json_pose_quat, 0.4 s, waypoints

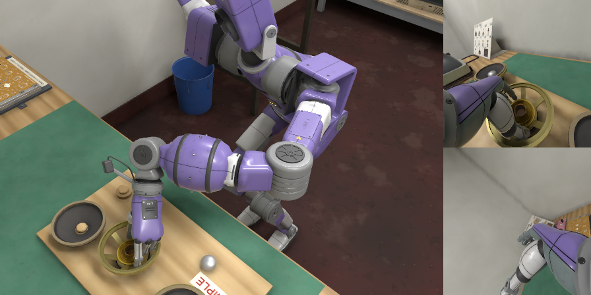R 468 -234 473, 89 45 -9, 45 -89 -4, 96, tips 15 -12 123, 21 106 124, 4 106 125, -13 107 122. L 687 152 51, 30 -15 -94, -42 -91 1, 44, tips 15 -7 125, 16 -89 126, 6 -44 66, -10 -41 60. Base. Camera 875 630 863, -48 -50 -72, -72 69 0
{"right": {"position": [0.468, -0.234, 0.473], "rotation": [0.168, -0.720, -0.156, -0.655], "gripper": 0.096, "thumb": [0.015, -0.012, 0.123], "index": [0.021, 0.106, 0.124], "middle": [0.004, 0.106, 0.125], "ring": [-0.013, 0.107, 0.122]}, "left": {"position": [0.687, 0.152, 0.051], "rotation": [0.042, 0.963, -0.211, 0.165], "gripper": 0.044, "thumb": [0.015, -0.007, 0.125], "index": [0.016, -0.089, 0.126], "middle": [0.006, -0.044, 0.066], "ring": [-0.010, -0.041, 0.060]}, "base": [0.000, 0.000, 0.000]}

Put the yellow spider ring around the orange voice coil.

{"left": {"position": [0.681, 0.154, 0.090], "rotation": [0.044, 0.961, -0.215, 0.167], "gripper": 0.047, "thumb": [0.015, -0.003, 0.125], "index": [0.016, -0.090, 0.126], "middle": [0.006, -0.044, 0.069], "ring": [-0.010, -0.041, 0.061]}}
